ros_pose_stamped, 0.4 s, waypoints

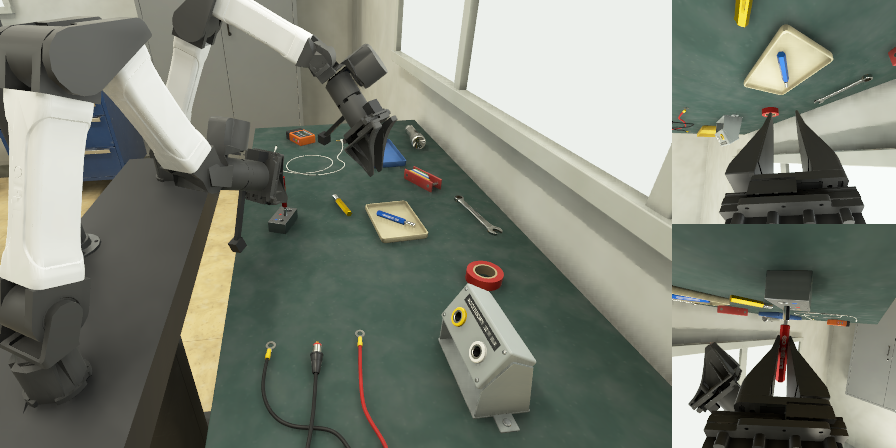R 328 117 69, 56 72 -42, -79 61 -1, 10. L 529 137 115, 46 -49 -74, 74 68 1, 28. Camera 358 -657 467, 9 85 -52, 99 -12 -2
right_pose: {position: {x: 0.3277, y: 0.1168, z: 0.0688}, orientation: {x: -0.373, y: 0.755, z: 0.235, w: 0.486}}
right_gripper: {position: 0.0103}
left_pose: {position: {x: 0.5288, y: 0.1373, z: 0.1146}, orientation: {x: 0.375, y: 0.853, z: -0.142, w: 0.334}}
left_gripper: {position: 0.0278}

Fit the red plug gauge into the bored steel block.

right_pose: {position: {x: 0.3276, y: 0.1165, z: 0.0600}, orientation: {x: -0.372, y: 0.753, z: 0.237, w: 0.488}}
right_gripper: {position: 0.0003}
left_gripper: {position: 0.0275}
